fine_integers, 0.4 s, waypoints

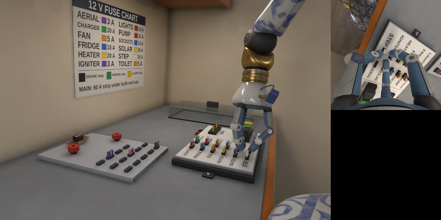R 342 -125 58, -6 21 -98, 97 26 0, 17, tips 0 -17 146, 15 8 147, -14 8 147. Base. Camera 144 435 254, 61 -76 -21, -77 -63 5
34205,-12547,5782,-18053,-23435,-2017,1741,0,-1662,14635,1476,835,14674,-1423,843,14653,0,0,0

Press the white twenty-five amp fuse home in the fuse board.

34443,-12375,6135,-18050,-23437,-2023,1836,0,-1637,14625,1494,915,14649,-1480,832,14671,8,5,3
